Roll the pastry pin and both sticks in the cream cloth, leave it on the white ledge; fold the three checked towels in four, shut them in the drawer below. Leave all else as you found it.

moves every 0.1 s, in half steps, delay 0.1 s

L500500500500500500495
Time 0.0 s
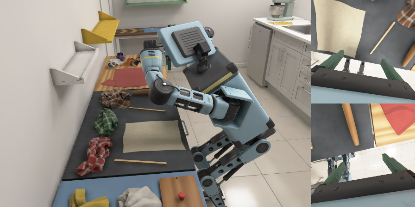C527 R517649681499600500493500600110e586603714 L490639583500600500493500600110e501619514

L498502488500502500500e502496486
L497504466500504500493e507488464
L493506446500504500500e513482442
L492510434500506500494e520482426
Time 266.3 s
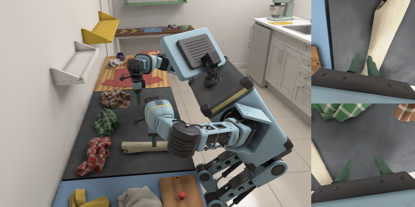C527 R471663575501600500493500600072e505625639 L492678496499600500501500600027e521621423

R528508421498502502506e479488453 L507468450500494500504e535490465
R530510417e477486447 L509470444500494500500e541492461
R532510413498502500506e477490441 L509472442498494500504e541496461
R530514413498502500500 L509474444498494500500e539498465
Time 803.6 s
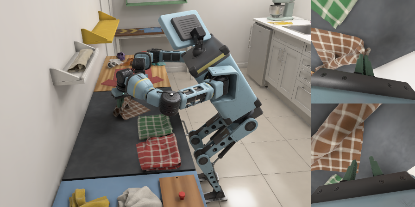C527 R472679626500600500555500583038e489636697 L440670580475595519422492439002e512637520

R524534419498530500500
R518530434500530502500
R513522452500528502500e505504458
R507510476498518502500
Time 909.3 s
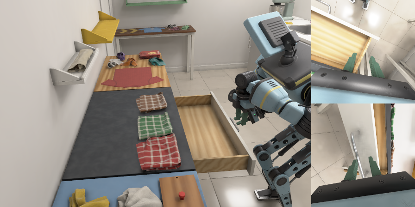C527 R616708590410544494456410497033e640706662 L595660510500600500524500403039e641627450

R476440491500500510500
R472438493500500506503
R466438493498500504500e511510476
R460442493498500504500e515512474
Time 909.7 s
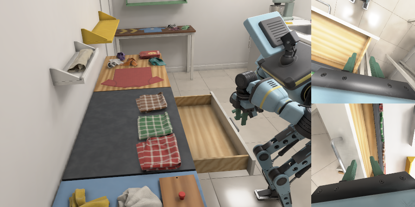C527 R610694588408539494461408497040e642708657 L595660510500600500524500403039e641626450

R450454495500500500500e515512476
R440468497500500496503e517512476 L498500500
R430476500500500494500e519514474 L496500500
R420480502500500492500e517512468 L494500500500500500503
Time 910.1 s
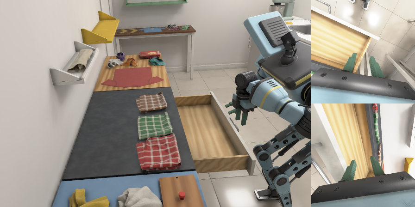C527 R597686588409541494459409497043e645711651 L595660510500600500524500403039e640626450

R412484502500500492500e491498474 L492500500
R408486500500500492503e464484483 L490500498
R408488500500500492500 L488502498
R408488500496502492500 L488502500500502500500
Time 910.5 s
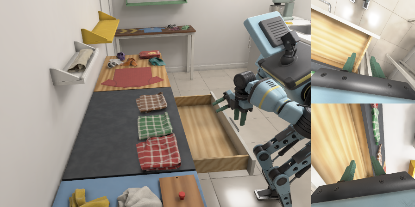C527 R574682589412547495453412497046e640708646 L592660510500600500524500403042e640626451

R402490498494504492500 L484502504500504500500
R396490495492504490500 L478504505500504500503
R394492495490504490500 L472506507500504500500
R398492497490506490500 L470506509500504500500
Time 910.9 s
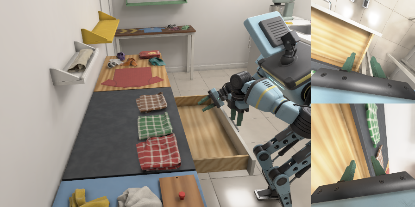C527 R554680588415553495447415504046e630701641 L588661511501600500522500402045e637627453

R410492498492506490500 L470508511500504502500
R424492498492506490500 L468508511500504502500
R448492499490508490500 L470506511500504500500
R470490501490510488500 L470506511500504500500
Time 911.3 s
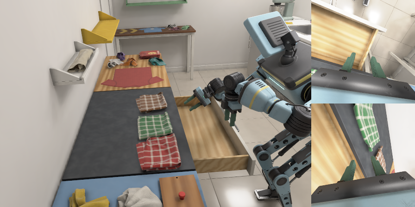C527 R538678588420560495440421512046e622694635 L581662513500600500518500402045e632627458

R486490504488514484500 L472506511500504502500
R494488504486518482500 L472506513500504502503
R498488504487520480500 L472506515
R500488506487522480503 L472506515500502500500
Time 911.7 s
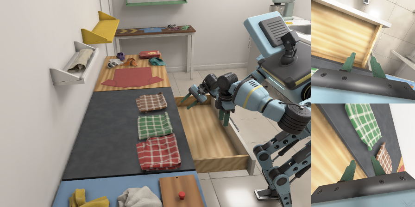C527 R535676589428570498433432528046e618688629 L575663516500600500516500401045e628628462

R500488504485522480500 L472506515500504500500
R500488504485520480500 L472506517
R502488504487520480500 L472506517500502500500
R502488504487520480500 L472506517498502500500
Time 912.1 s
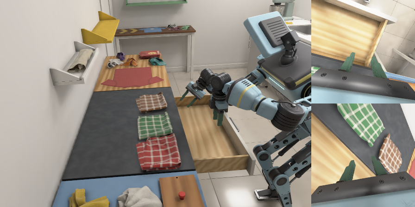C527 R535674590440580500429447546049e614682623 L569665520500600500514500401048e624628468

R502488502487520478500 L474506517498504502500
R504490500487518480500 L478504515500504502500
R502494500492512490500e484478512 L486502508
R500498502e479484541
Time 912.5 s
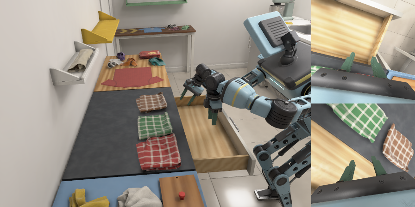C527 R536672590451587499429462559049e611675621 L564666523500600500511500401048e621628473

Re479484551
R498500502e481480552
Re483478550 L500500500
R498500502e483474548
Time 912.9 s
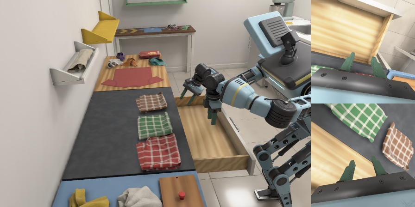C527 R536672591451587499429461559049e607671632 L564666523500600500511500401048e621628473

R500500502500500500500e483472546
R500500502e485468544
Re485464542
R498498502e487462540
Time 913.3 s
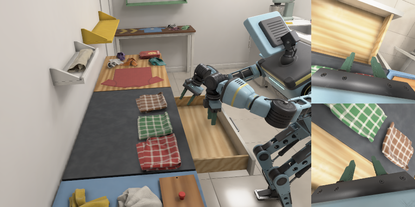C527 R536672591451587499429461559049e604664642 L564666523500600500511500401048e621628473

R498500502e489460538
Re489456536
R500500502500500500500e491454534
R498498502e493452530
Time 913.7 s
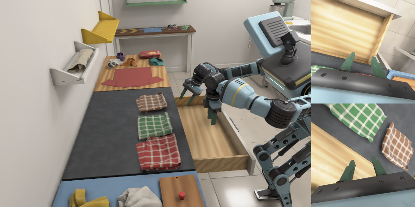C527 R536672591452588499429461559049e601655650 L564666523500600500511500401048e621628473

Re495450528
Re495448524
Re497446522
R498498502500500502500e500444520
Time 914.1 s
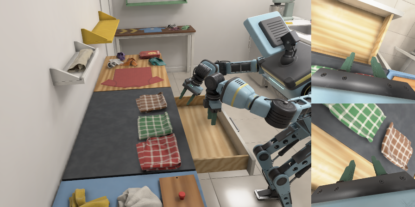C527 R536672591452588499429462559049e600643655 L564666523500600500511500401048e621628473

Re502446516
Re502446510
R500498500e504444506
R498498502e506442504
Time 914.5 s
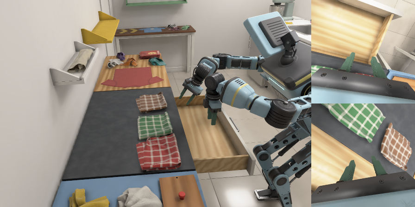C527 R536672591452587499429461559049e601631657 L564666523500600500511500401048e621628473

Re506444500
R500500502498502498500e506450496 Le500498500
R502496500492510492500e504470494 L492500508
R506498500488518484500 L484504514500502500500
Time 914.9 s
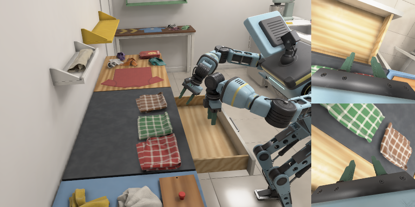C527 R536672591454589498430465562049e602620657 L563666524500600500512500401048e620628473

R510500502490524482500 L480506517
R512496500494526484500 L480502517500502500500
R520498500494528486500 L482504518
R526498503494528486500 L482504518500502500500
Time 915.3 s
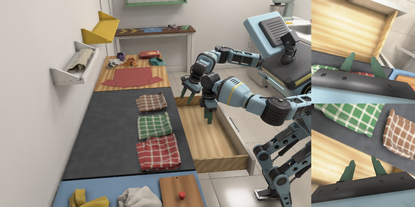C527 R539671591466594501440478577049e601621654 L559667528500600500510500401048e617628479

R532500505494528484500 L482504520
R536500503494528484500e502492500 L482504520
R538500503496528486500 L484504518
R538498503496528486500 L486504516500502500500
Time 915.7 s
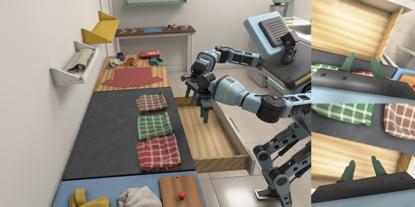C527 R547671592478597503456487589049e602620654 L555668532500600500509500400048e615628485

R538498501494528486500 L486504516
R538500503494528484500 L486504516
R536500503494528484500 L488502514500502500500
R532500501494528484500e504490506 L492502512
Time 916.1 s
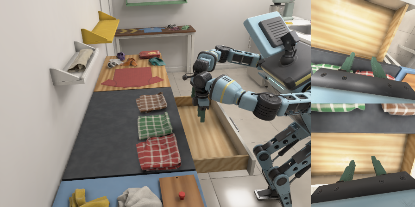C527 R555671592490599502475495597049e602620655 L552668535501600500508500400048e613628489

R526500501494528484500e502492502 L494502508
R520500500496526486500e500500500 L496502506
R512502500498516492500e500504502
L498500500
